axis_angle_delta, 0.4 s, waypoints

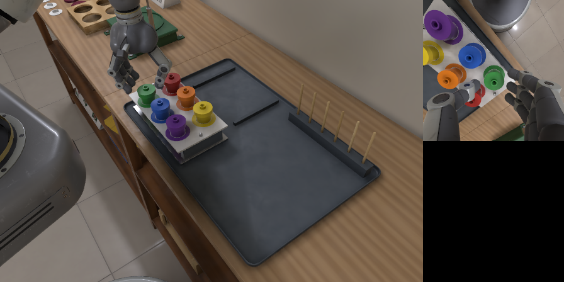R 503 238 127, -1 0 -100, -49 87 0, 55, tips 0 -40 176, 30 38 178, 0 38 178, -30 38 178. Camera 50 -412 690, 50 47 -73, 63 -77 -6

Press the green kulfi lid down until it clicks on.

position: 0.0 0.1 0.3; rotation: 0.96 0.27 0.03 0.8; gripper: 3.9; thumb: 0.0 1.1 0.0; index: 0.0 -1.0 0.0; middle: 0.0 -1.1 0.0; ring: 0.0 -1.0 0.0
